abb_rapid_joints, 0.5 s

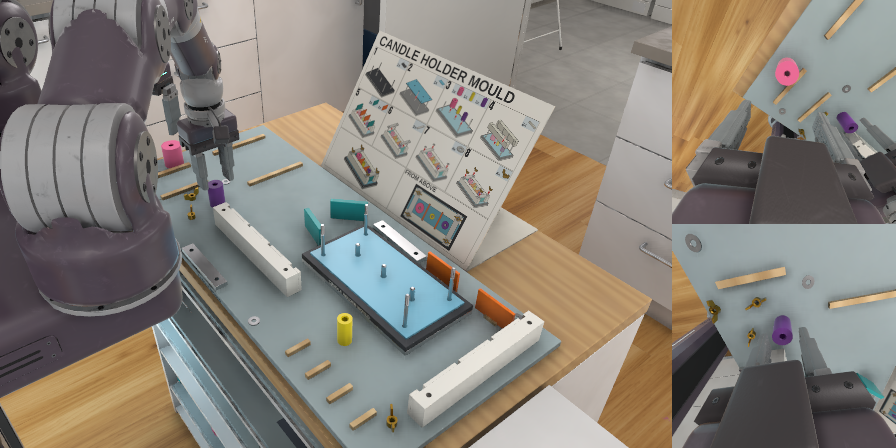R joints -55 68 15 53 0 45 -35, 364 239 74, 0 0 -100, 100 0 0, 42. L joints 39 26 37 100 0 18 -10, 324 405 132, -1 -1 -100, 49 -87 0, 90. Torso joints 816. Base. Camera -27 -658 687, 48 64 -61, 80 -60 0
T_ROB_R: MoveAbsJ [-54.7,67.6,14.7,53.2,-0.2,44.5,-35.2], vmax, fine, tool0;
T_ROB_R: g_MoveTo 42.0;
T_ROB_L: MoveAbsJ [39.2,26.1,36.6,99.9,0.2,17.8,-9.8], vmax, fine, tool0;
T_ROB_L: g_MoveTo 90.2;
Set_torso [816.3];
Set_base [0.0,0.0,0.0];

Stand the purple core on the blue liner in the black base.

T_ROB_R: MoveAbsJ [-54.7,71.4,14.4,50.7,-0.2,43.4,-35.1], vmax, fine, tool0;
Set_base [0.1,0.0,0.0];
